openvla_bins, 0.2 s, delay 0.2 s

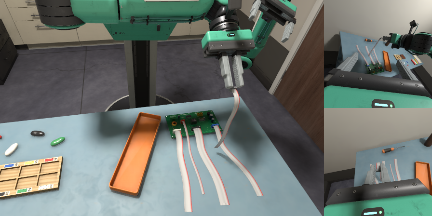R 168 -59 491, 12 98 -16, -98 9 -15, 16. L 320 -242 629, -44 80 -41, -85 -51 -9, 110. Camera 561, 4 -70 -71

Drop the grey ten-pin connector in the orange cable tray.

98 131 115 128 139 138 0 128 128 128 128 128 128 255
